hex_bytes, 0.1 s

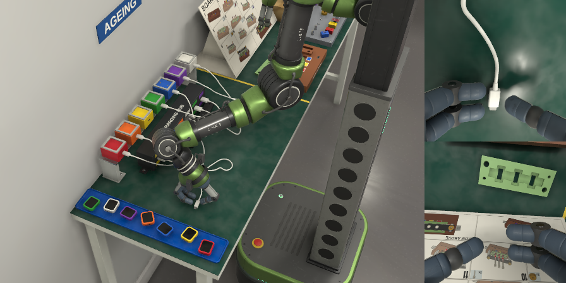R 194 1135 1700, -8 100 2, -28 0 -96, 22, tips 0 -20 130, 12 19 131, -12 19 131. L -46 1282 984, 6 100 -3, 93 -7 -35, 18, tips 0 18 129, 12 -17 131, -12 -17 131. Base. Camera 1292, 0 72 69, 100 0 0

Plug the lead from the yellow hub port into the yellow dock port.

800800800800800800D428008008008008008008008008007FF7FF818800800800DB0800800800800800800800800800800800800
